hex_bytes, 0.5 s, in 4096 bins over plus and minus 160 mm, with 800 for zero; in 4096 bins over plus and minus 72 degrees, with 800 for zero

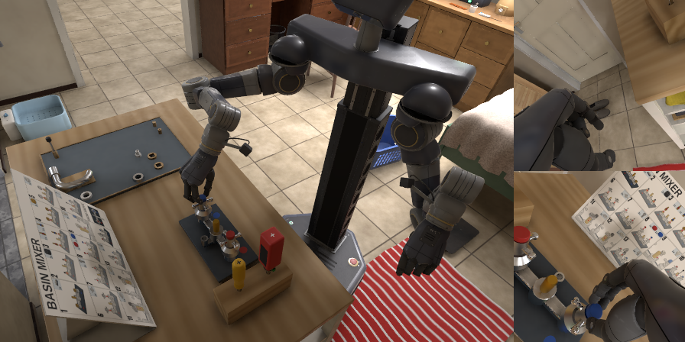R -125 725 638, 0 100 -1, -64 -1 -77, 14, tips 14 30 125, 23 58 125, 6 59 125, -10 42 56, -22 42 51. L 393 737 443, 0 100 0, 62 0 78, 18, tips 15 -24 125, 15 -69 125, 6 -44 74, -10 -40 66, -22 -39 59. Base. Camera 1693, 3 70 72, 100 -4 0

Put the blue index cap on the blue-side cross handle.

800802811800800800C397F071C82A81089B81B806897820800800800800800800800800800800800800D15800800800800800800800800800800800800800800800800800800
